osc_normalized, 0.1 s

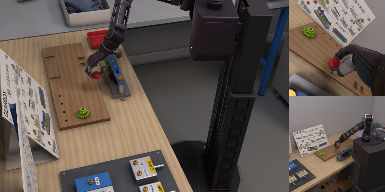R 531 20 101, 0 -1 -100, 96 29 -1, 28, tips 13 18 104, 20 59 106, 5 59 105, -9 36 47, -18 35 43. Base. Camera 362 1374 1131, -3 -76 -65, -100 1 3

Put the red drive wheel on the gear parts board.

[0.011, 0.001, -0.094, 0.000, 0.000, 0.000, 0.68, 0.000, 0.000, 0.006, 0.000, 0.000, 0.000, 0.000, 0.000, 0.000, 0.000, 0.000, 0.000, 0.000, 0.000, 0.000, 0.000, 0.000, 0.000]
